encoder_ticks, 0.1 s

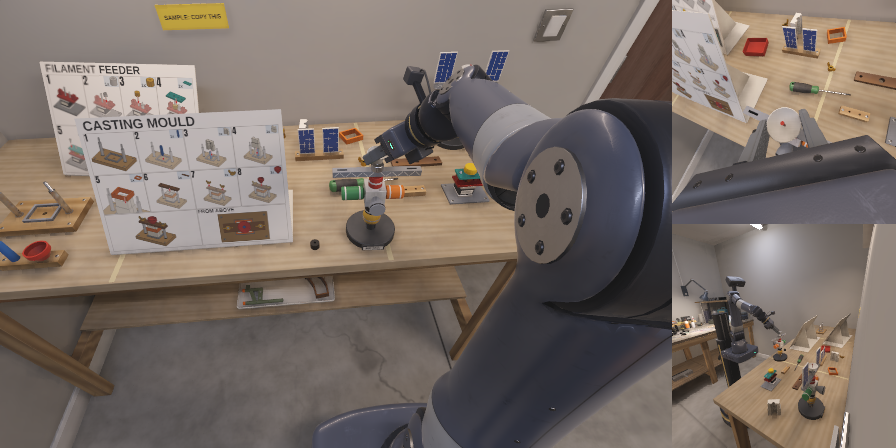R joints 11 14 89 38 52 116, 554 15 1132, 55 39 -74, 58 -82 0, 44. Torso joints 484. Base. Head -5 47. Camera 21 147 1510, 68 -6 -73, -9 -100 0
2174,2203,3061,2482,2640,3372,44,484,0,0,2048,1991,2583

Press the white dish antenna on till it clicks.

2175,2200,3062,2484,2639,3368,59,485,0,0,2048,1992,2583
